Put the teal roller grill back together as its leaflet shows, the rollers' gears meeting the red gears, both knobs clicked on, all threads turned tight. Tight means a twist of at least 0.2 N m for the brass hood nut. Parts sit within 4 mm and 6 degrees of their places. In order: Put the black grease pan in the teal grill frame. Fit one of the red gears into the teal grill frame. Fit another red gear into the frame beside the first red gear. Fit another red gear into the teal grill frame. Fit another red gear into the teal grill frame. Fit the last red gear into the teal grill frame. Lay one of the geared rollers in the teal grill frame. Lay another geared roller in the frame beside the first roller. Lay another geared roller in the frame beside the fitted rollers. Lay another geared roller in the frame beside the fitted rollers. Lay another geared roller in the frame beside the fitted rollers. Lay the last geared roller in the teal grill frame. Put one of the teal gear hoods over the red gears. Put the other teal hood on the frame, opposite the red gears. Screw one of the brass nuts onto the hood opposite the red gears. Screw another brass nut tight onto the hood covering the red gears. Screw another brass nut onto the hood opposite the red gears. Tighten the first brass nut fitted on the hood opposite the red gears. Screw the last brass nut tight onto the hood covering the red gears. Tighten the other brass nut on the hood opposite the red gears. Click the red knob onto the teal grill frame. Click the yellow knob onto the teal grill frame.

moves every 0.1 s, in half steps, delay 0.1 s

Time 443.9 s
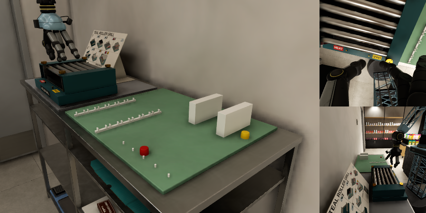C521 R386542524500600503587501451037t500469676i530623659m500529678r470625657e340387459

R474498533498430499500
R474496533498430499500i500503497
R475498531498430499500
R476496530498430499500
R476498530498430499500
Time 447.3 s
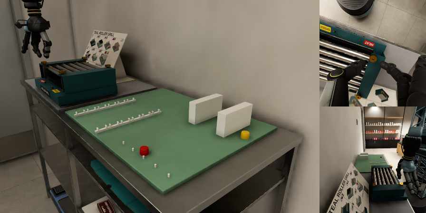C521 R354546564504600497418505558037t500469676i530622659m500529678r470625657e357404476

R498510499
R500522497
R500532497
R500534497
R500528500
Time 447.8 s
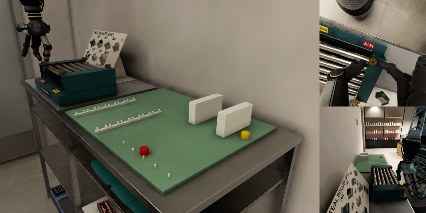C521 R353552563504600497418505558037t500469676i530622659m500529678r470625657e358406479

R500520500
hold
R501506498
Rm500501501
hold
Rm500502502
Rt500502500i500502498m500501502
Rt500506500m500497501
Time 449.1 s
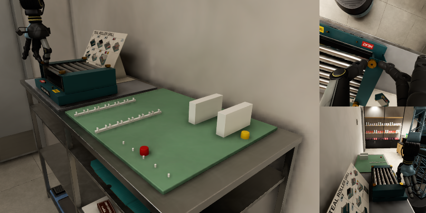C521 R353554564503600498418504558028t500473676i530621660m500524678r470625657e358407480

Rm500495500
Rm500496500
Rm500496501
Rm500496501
hold
Rt500506498m500494498
Rt500517494i500501499m500479491r500497503
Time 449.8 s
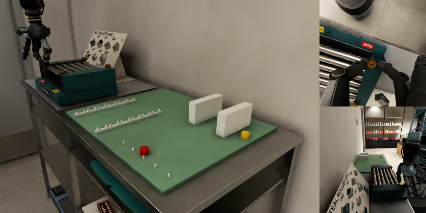C521 R353554564503600498418504558022t500473676i530621660m500519678r470625657e358407480

Rt500526489i500497503m500465482r500493506
Rt500528487i500493505m500462478r500493506
Ri500492506m500462479r500492506
R503504500498508499500t500527488i500492506r500492506
R503502500498522499500i500492505r500492506
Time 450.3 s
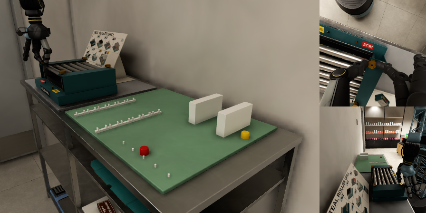C521 R353555563503600497419504559018t500476675i530612667m500517676r470615665e357407480

R503502500500550500500i500493504r500492505
R503502500501572498500i500496502r500492505
R506502502501564498500t500526489i500494503m500462479r500493504
R507502504498540499500i500493504r500493504
R510504504500518500500
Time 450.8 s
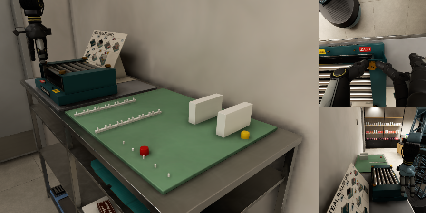C521 R352555563502600496452505587016t500478674i530602673m500517677r470604672e352407481

R510504504500508500500t500524490i500495503r500495503
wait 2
R509502502t500518493m500470486r500499500
Rt500506498i500501500m500489496r500501500
Rt500499500m500500501r500501499
R510502501501500498500m500501500
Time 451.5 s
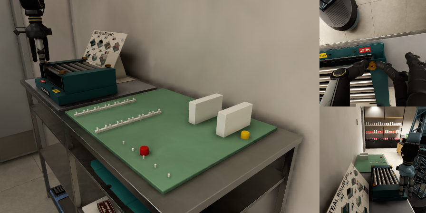C521 R352554563502600495454505589017t500477675i530598676m500518677r470600675e352407481

R510502501501492498500
R507502501500478500500t500500499
R503502500500456500500t500497500m500501500
R501502498500444500500t500493500i500508495m500507500r500509495
R500502497498454499500t500491501i500511493m500509501r500516490
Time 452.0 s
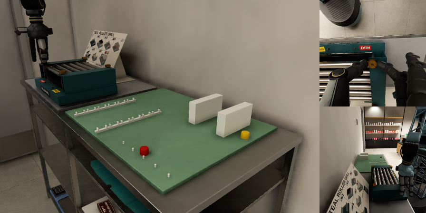C521 R354554564503600497437504577023t500474675i530599676m500521677r470600674e355407480

R501504498498476499500t500493501i500518488m500510501r500516490
R500504500500492500500t500498501i500517488m500510501r500515489
Rm500510502r500511491
Ri500508493m500510502
Rt500501500i500505495m500509503r500504496
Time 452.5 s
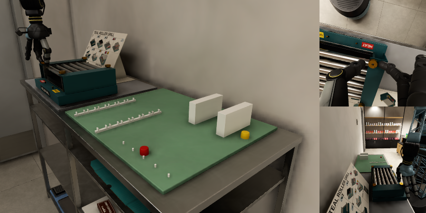C521 R354555563503600497425504566036t500468676i530620661m500527676r470621660e357407480

Rm500509503r500502498
R497504500i500503497m500509503
R496504499i500503497m500509503r500501499
Ri500503497m500509503
Ri500503497
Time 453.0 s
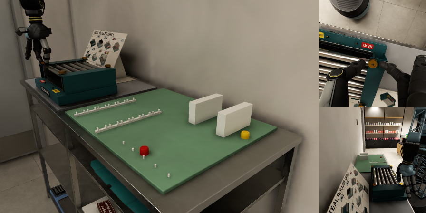C521 R353554563503600497425504566037t500468676i530618662m500529677r470624657e357407480

Ri500506494m500509503
hold
Rt500501500m500504502
Rt500505500m500498501
Rm500497501
Rt500505500m500497501
Rt500505500m500496501
Rt500505500
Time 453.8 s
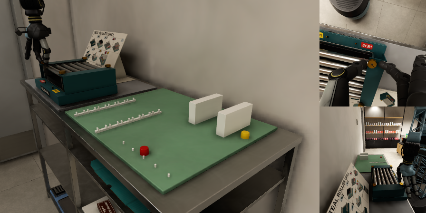C521 R353554564503600498425504566030t500473676i530619662m500527678r470624657e357407480

Rt500499500m500496500
Rt500499500m500496500
Rm500496501
Rm500496501
Rm500496501
Rm500495500
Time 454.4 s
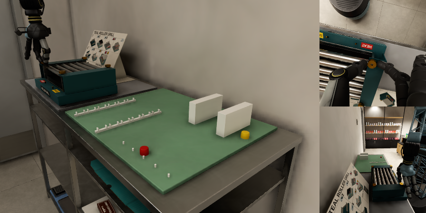C521 R353554564503600498425504566025t500473676i530619662m500522678r470624657e357407480

Rm500495500
Rm500499500
Rt500511497i500504496m500486495r500498502
Rt500521492i500501499m500471487r500496504
Rt500529487i500497503m500461478r500493506
R501504498498508499500t500527488i500495504r500492506
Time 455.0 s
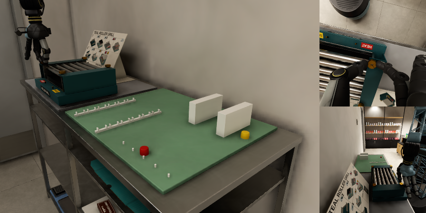C521 R353555563503600497425504566019t500476675i530617664m500518677r470622659e356407480

R501504498498522499500i500494504m500461479r500492506
R502502501500550500500i500494504r500492506
R504502501500572500500i500495504m500462480r500492505
R506502502500564500500i500493504r500492505
R509502502498540499500r500492505
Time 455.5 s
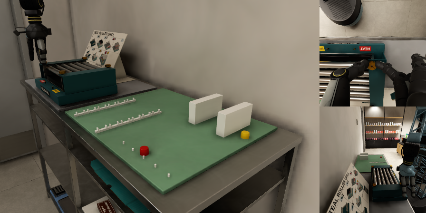C521 R352555563502600496453504588015t500478674i530609669m500516676r470610668e352407481

R511502502500518500500r500492505
R511502502i500495502r500492504
R514502502501504498500i500495503r500491504
Ri500494503r500493503
hold
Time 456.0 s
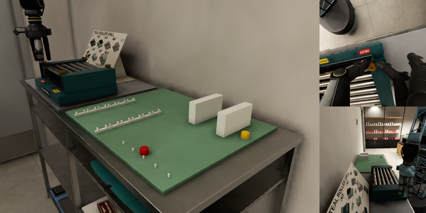C521 R351555563501600496464505593013t500478674i530600674m500515676r470598674e351407481

R516502503t500517493i500498501m500473487r500499501
Rt500503499i500501499m500494498r500501500
R523504504t500496501i500503499m500505501r500502499
R523504504t500496501m500505501
Rt500496501m500504501
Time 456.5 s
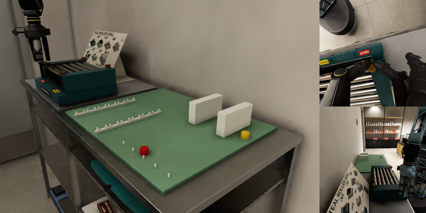C521 R351555563501600496464505593011t500479674i530600674m500514676r470596675e351407481

hold
Rt500497500m500503501
Ri500503498m500504501r500504498
Rt500494500i500505497m500509501r500507497
R508502499t500491501i500513492m500516502r500514492
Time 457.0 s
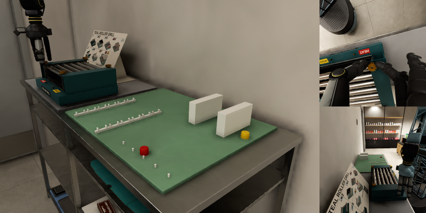C521 R353555564501600496464504593020t500474674i530602674m500518676r470599674e351407481

Rt500488501i500514490m500521502r500516490
R500502500t500489501i500516488m500524502r500515490
Ri500511491m500523502r500511492
Rt500497500i500509493m500519502r500509494
Rt500499500r500507495
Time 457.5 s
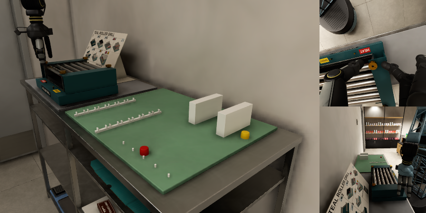C521 R353554564502600496465504593053t500462676i530621660m500538676r470619662e351407481

Rm500511502
R503506500m500509503
Rm500507503
Rm500506503r500501499
R500508500m500504503
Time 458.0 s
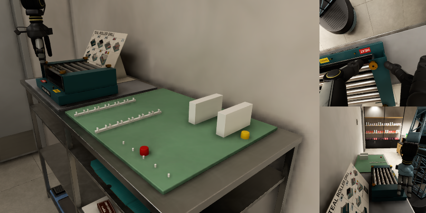C521 R353554563501600497464504593057t500461676i530624657m500542678r470623658e351407480

Ri500500499m500503503
Rm500502502r500502498
Ri500501499m500501502
hold
Rm500500501
Rm500499501
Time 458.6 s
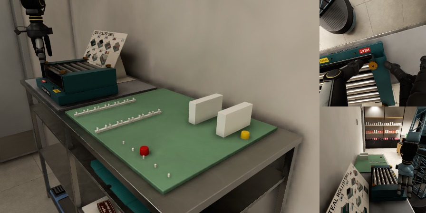C521 R353554564501600497465503593056t500461676i530625657m500541679r470623659e352406480

R501506498
R501498498m500498501
R504480495m500497500
R506458490m500496500
R522440472m500497499
R541436451m500498499
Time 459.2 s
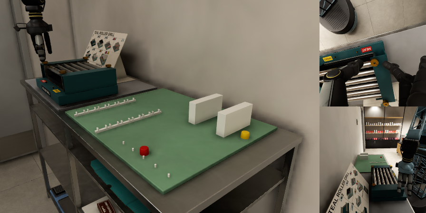C521 R355547561502600496464504593052t500461676i530625657m500538679r470623659e352402476

R566452425
R580472406
R590488395
R591496394
R592500392
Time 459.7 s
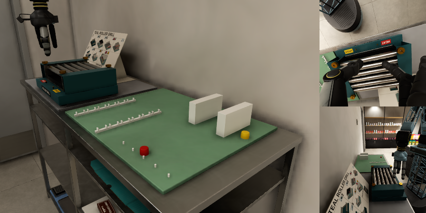C521 R375540538502600497465504593051t500461676i530625657m500536678r470623659e360390458

R591502391
R589502392497504500500
R589502392496510499500
R591502394495522496500
R590502395495534496500
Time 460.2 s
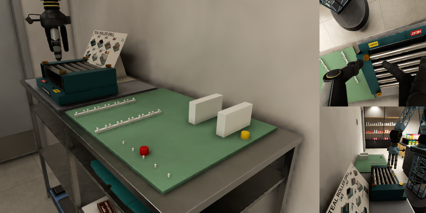C521 R399540510502600495472505596051t500461676i530625657m500536678r470623659e367383444

R590502395494548495500
R591504394492556493500
R590504395491564489500
R588502397492568488500
R587502398491570486500
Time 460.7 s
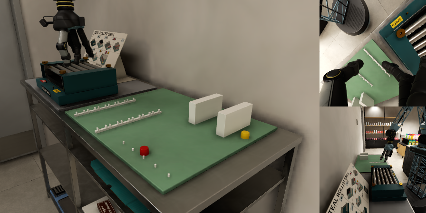C521 R422541483504599488523511597051t500461676i530625657m500536678r470623659e370381438

R587504398492570485500
R587506398493570483500
R587506398493568483500
R588508397493566483500
R591510396495562482500
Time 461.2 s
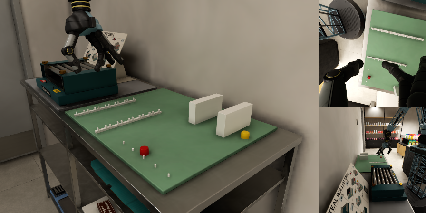C521 R444542456506598480576509565051t500461676i530625657m500536678r470623659e376383439

R592510395495554482500
R592512395495544485500
R592514395496530489500
R592520395498518493500
R590526395498508496500
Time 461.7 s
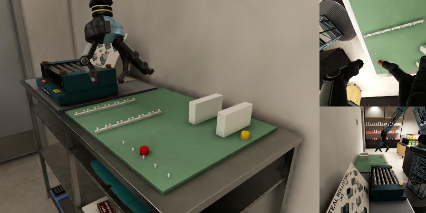C521 R468546429508596475594501534051t500461676i530625657m500536678r470623659e389389438

R587534398
R582550407
R574566416
R555582434
R537590455
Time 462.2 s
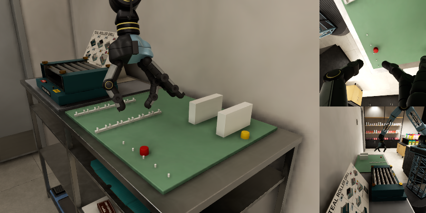C521 R487560405508596474594501533051t500461676i530625657m500536678r470623659e412401432

R520582477
R509564492
R503538500
R499518502
R499506502
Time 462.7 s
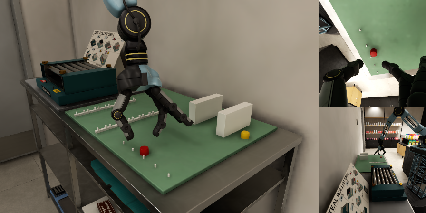C521 R490574402508596474594501533051t500461676i530625657m500536678r470623659e422411433

hold
hold
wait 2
R500502500t500503500m500496499r500502498
R500508500t500506500m500493499
R502524501t500509500m500490500
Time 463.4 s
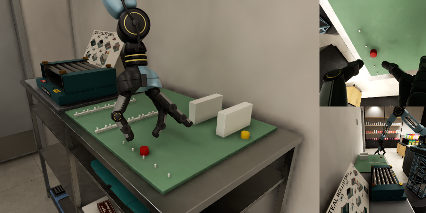C521 R490575402509596474594501533046t500463676i530625657m500533678r470622659e422412433

R500538503t500511500m500489500
R502548504t500511500m500489500
R503544503t500511500m500489500
R502532501t500504500m500495500
R500514500t500504500m500496500
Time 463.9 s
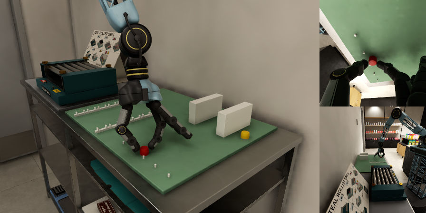C521 R491585403508596474594501533019t500477676i530625657m500520678r470622660e427419435

R499504502t500502499i500499501m500496498
Rt500506498i500495504m500489496r500499500
Rt500510496i500493506m500483493r500496504
Rt500511496i500493506m500482493r500493506
Ri500492506r500493505
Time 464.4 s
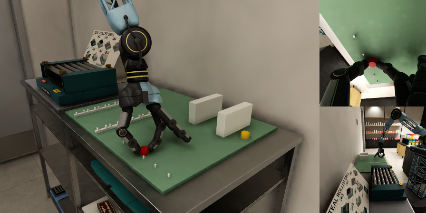C521 R491586403509596474594501533018t500477675i530619662m500519677r470617664e428419435

Ri500492506r500493505
Ri500492506r500493505
R500498500i500492505r500493505
R499488502i500492505
R497462503i500493504r500498501
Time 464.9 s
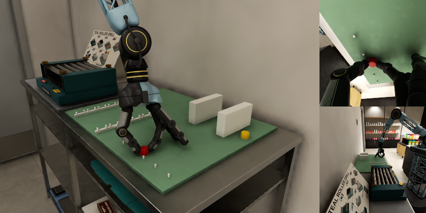C521 R491585403509596474594501533018t500477675i530607670m500518677r470607671e427419435

R493430508i500492504r500501499
R483400517
R468388530i500494503r500498501
R449392549500496503500i500494502r500496502
R432408565502488504500
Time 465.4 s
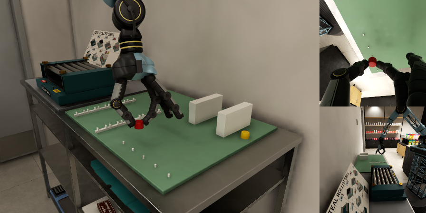C521 R484562409509596475594500535018t500477675i530597675m500518677r470605672e410401434

R419428580502476507500i500497501r500496502
R409446588503464508500r500496502
R404460594505454510500
R401468594506446511500r500496502
R400476596506440511500
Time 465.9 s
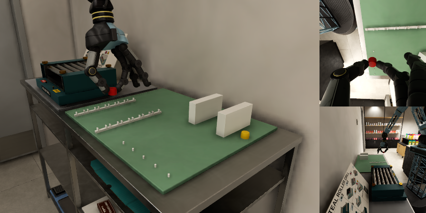C521 R462548432511598481577503564018t500477675i530595676m500518677r470600674e388386431

R401482597506436511500
R401486597508432509500r500498501
R403486596509428508500
R402488593509428505500
R405490593507428504500
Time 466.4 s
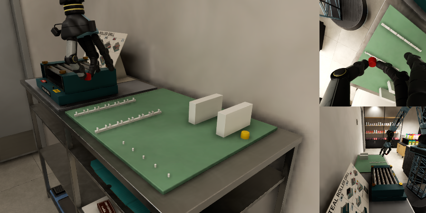C521 R437543456513599494527502596018t500477675i530594676m500518677r470597676e375378425

R404494594507426501500
R404496594508426499500
R404496594508428497500
R403498595507428495500
R400500599507430495500
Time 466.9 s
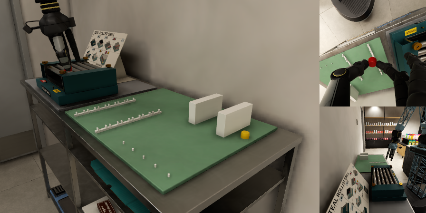C521 R412542480514599508463498593018t500477675i530594676m500518677r470597676e367375425

R399502600508432494500
R399504597507438492500
R397506599506444490500
R399510600505452491500e472512550
R399512600504460493500e486518552
